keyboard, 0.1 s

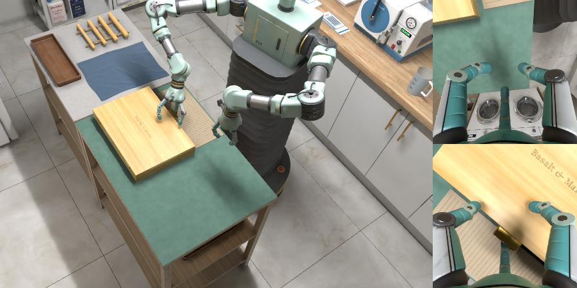R -75 1529 1250, -13 87 -48, -72 25 65, 92, tips 0 -55 147, 47 27 147, -46 26 147. L 166 1384 1048, 0 100 0, 55 0 83, 54, tips 0 35 146, 30 -17 146, -30 -17 146. Base. Camera 1604, 7 81 59, 100 -9 0

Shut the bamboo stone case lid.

R> f1 x4 L> x1
